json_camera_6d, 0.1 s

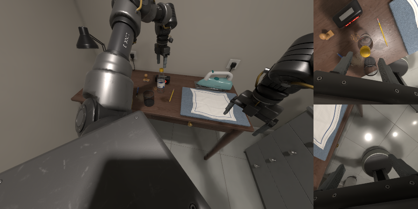R 341 69 427, 0 69 72, 54 61 -58, 110. L 34 -285 735, 0 69 73, 54 61 -58, 64. Camera 1350, 0 -69 -72
{"right": {"position": [0.341, 0.069, 0.427], "rotation": [0.842, -0.391, 0.372, 0.540, 0.609, -0.581], "gripper": 0.110}, "left": {"position": [0.034, -0.285, 0.735], "rotation": [0.843, -0.390, 0.370, 0.538, 0.612, -0.580], "gripper": 0.064}}

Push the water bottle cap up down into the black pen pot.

{"right": {"position": [0.341, 0.069, 0.427], "rotation": [0.842, -0.391, 0.372, 0.540, 0.609, -0.581], "gripper": 0.110}, "left": {"position": [0.035, -0.271, 0.754], "rotation": [0.842, -0.391, 0.371, 0.539, 0.611, -0.580], "gripper": 0.064}}
